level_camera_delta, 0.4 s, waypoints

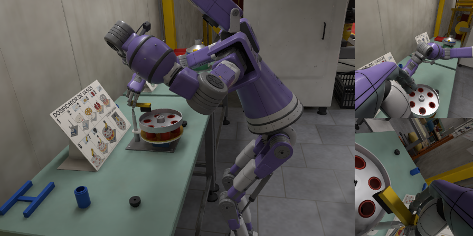R -241 504 1240, -41 91 9, -22 0 -98, 17, tips 15 28 124, 25 60 126, 6 60 125, -11 43 55. L -120 291 999, 49 82 31, 53 0 -85, 55, tips 15 -12 124, 23 -82 126, 6 -82 125, -10 -41 66. Base. Camera 713, -3 43 90, 100 8 0

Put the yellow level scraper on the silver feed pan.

R499524499498496497485t501514496i498492498m500495497r500500500 L500500500500500500501t500500500m500500500r500500500
